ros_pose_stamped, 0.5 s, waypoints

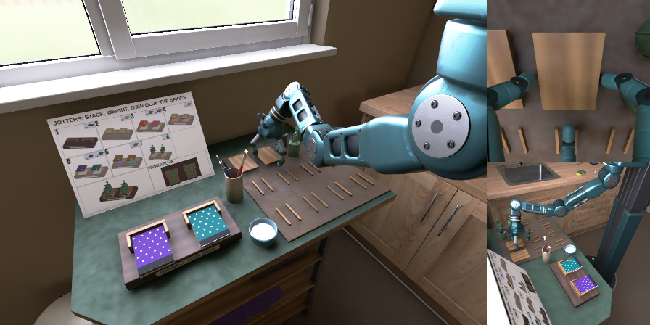R 631 73 37, 0 0 -100, -17 -99 0, 94, tips 0 -56 152, 47 27 152, -48 27 152. Base. Camera -103 266 551, 80 -10 -59, -14 -99 -2
pose: {position: {x: 0.6306, y: 0.0725, z: 0.0369}, orientation: {x: 0.996, y: -0.085, z: -0.002, w: 0.001}}
gripper: {position: 0.0936}
thumb: {thumb_x: 0.0000, thumb_y: -0.0557, thumb_z: 0.1524}
index: {index_x: 0.0474, index_y: 0.0274, index_z: 0.1525}
middle: {middle_x: -0.0475, middle_y: 0.0274, middle_z: 0.1520}
base: {forward: 0.0000, left: 0.0000, turn_left: 0.000}

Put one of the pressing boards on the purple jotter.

pose: {position: {x: 0.6306, y: 0.0728, z: 0.0258}, orientation: {x: 0.996, y: -0.086, z: -0.001, w: 0.001}}
gripper: {position: 0.0853}
thumb: {thumb_x: 0.0000, thumb_y: -0.0507, thumb_z: 0.1524}
index: {index_x: 0.0435, index_y: 0.0254, index_z: 0.1524}
middle: {middle_x: -0.0435, middle_y: 0.0254, middle_z: 0.1520}
